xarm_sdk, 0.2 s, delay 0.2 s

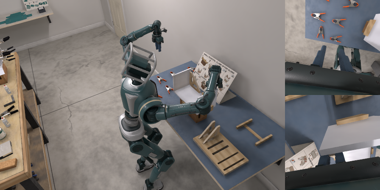R 540 -144 1046, 0 2 -100, -99 -13 -1, 13. L 329 361 1221, -1 0 -100, 11 -99 0, 34. Base. Camera -229 -1200 2163, 17 74 -65, 94 -32 -12
right.set_servo_cartesian([539.8, -144.1, 1045.9, -179.7, 1.0, -82.3])
right.set_gripper_position(97)
left.set_servo_cartesian([329.4, 360.6, 1221.5, 179.9, 0.5, 6.6])
left.set_gripper_position(266)
base.move(0.0, 0.0, 0.0)

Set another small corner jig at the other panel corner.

right.set_servo_cartesian([540.2, -146.0, 1044.7, -180.1, 0.6, -82.8])
right.set_gripper_position(228)
left.set_servo_cartesian([329.7, 360.2, 1221.6, 180.0, 0.5, 6.6])
base.move(0.0, -0.2, 0.0)
